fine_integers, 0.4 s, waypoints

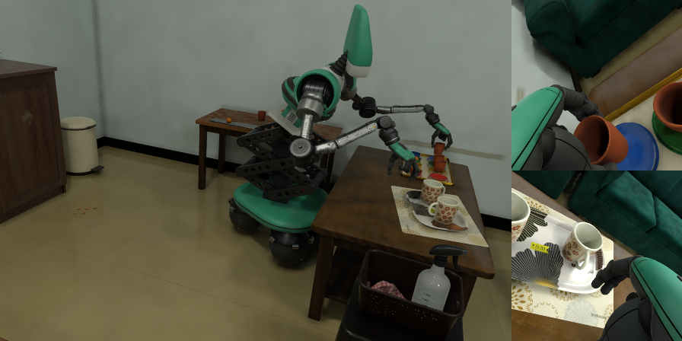R 549 -299 630, 0 0 -100, 99 -10 0, 67, tips 15 5 125, 24 88 125, 7 88 125, -10 40 66, -21 39 59. L 721 499 557, -1 2 -100, -100 -6 1, 49, tips 15 -16 124, 24 -79 125, 6 -79 125, -10 -42 57, -22 -41 52. Base. Camera 535 -1846 1183, -33 86 -38, 92 39 8
54878,-29905,62968,-23317,-20998,0,6749,1543,544,12459,2375,8772,12505,665,8813,12544,-981,4012,6590,-2114,3914,5937,72140,49897,55675,-22841,21478,245,4851,1523,-1553,12433,2380,-7878,12549,627,-7930,12544,-1047,-4216,5712,-2187,-4102,5184,0,0,0

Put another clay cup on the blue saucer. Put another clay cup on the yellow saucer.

54869,-29905,62990,-23317,-20998,-5,6736,1548,541,12459,2370,8721,12500,662,8828,12546,-986,3954,6513,-2091,3904,5937,72242,49855,51871,-22798,21497,207,3408,1522,-1953,12433,2380,-7727,12549,626,-7730,12544,-1065,-4237,5683,-2126,-4020,5243,5,-2,-4
